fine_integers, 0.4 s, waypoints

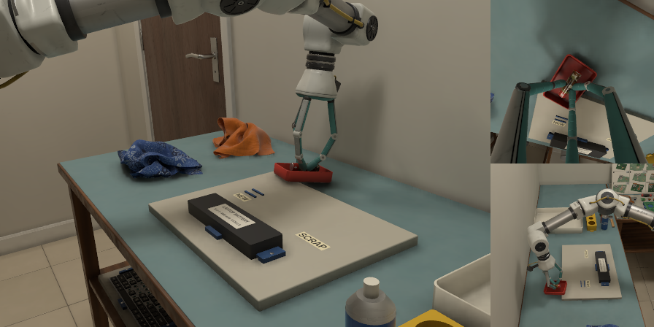R 621 -410 43, -18 7 -98, -48 -88 3, 10, tips 0 -22 199, 4 4 199, -6 4 198. Base. Camera -209 -922 372, 73 60 -31, 62 -78 -5
62059,-40961,4301,-30118,7694,3027,991,0,-2158,19908,403,370,19894,-604,354,19799,0,0,0

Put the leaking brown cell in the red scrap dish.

61883,-41006,3596,-30115,7699,3020,0,0,-1157,19608,-195,-623,19507,-223,-150,19633,9,-3,2
